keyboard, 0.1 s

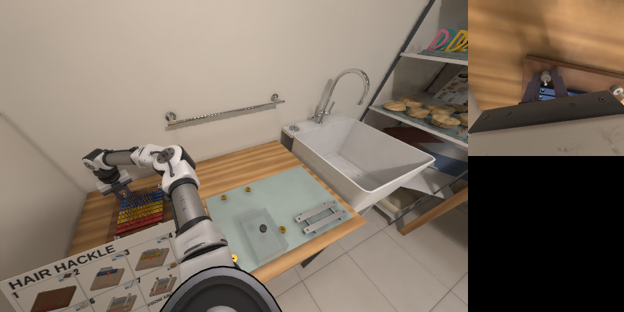R -502 614 419, 0 100 -1, 71 1 71, 25. Base. Camera 1416, 0 66 75, 100 0 0

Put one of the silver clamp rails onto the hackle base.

> r5 z7
